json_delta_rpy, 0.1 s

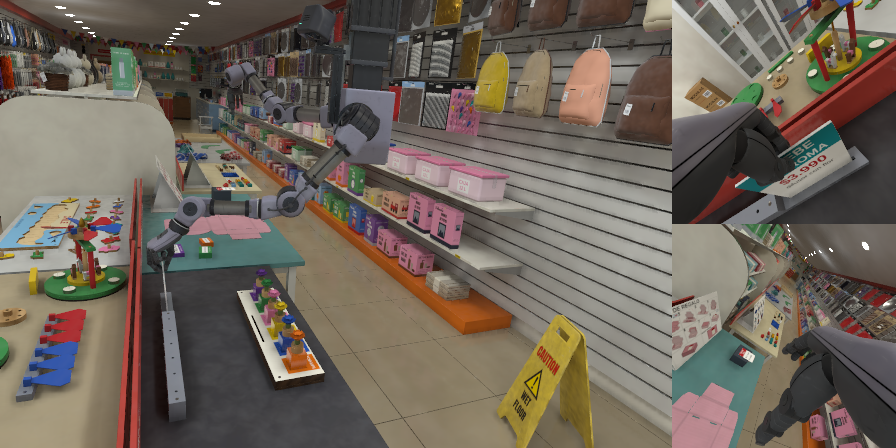R 540 -747 610, -6 -20 -98, 15 -97 19, 96, tips 15 -12 123, 26 105 124, 5 106 125, -16 106 122, -40 102 103. L 657 290 156, -5 -1 -100, -96 -26 5, 0, tips 15 -38 123, 21 -51 125, 5 -51 124, -12 -41 57, -27 -38 53. Base. Camera 309 1682 745, -14 -95 -28, -99 12 8

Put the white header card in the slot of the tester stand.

{"left": {"position": {"x": 0.0, "y": 0.0, "z": 3.4}}}
